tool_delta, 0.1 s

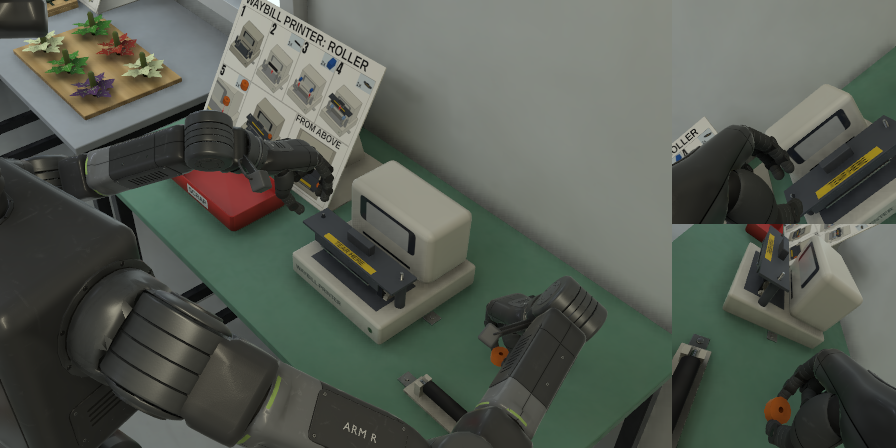R 245 987 815, 1 100 0, -34 0 94, 12, tips 16 28 124, 16 64 125, 6 45 62, -10 43 56, -22 42 51. L -46 859 1027, 23 97 10, -81 25 -54, 28, tips 15 -25 124, 23 -68 125, 7 -68 125, -10 -40 66, -21 -39 60. Base. Camera 1052, 0 66 75, 100 1 0

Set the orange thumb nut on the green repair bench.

R493490524500499500488t502517495i502482494m500499501r500500500l501499501 L524481521497497495501t500500500i500500500m500500500l500500499 B500500500
